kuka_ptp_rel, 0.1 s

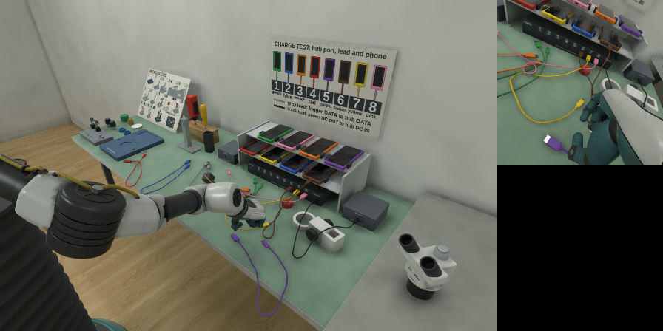R joints -23 71 83 60 -27 42, 371 -630 812, 10 21 -97, 82 -57 -4, 9, tips 18 30 106, 18 64 107, 7 44 74, -10 40 66, -21 39 60. Torso joints 359. Base. Camera -268 -853 1442, 81 26 -52, 28 -96 -4

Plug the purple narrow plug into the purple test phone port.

PTP_REL {A1 2.96, A2 -0.99, A3 -4.72, A4 4.98, A5 -0.62, A6 -7.54}
GRIP(10.1)
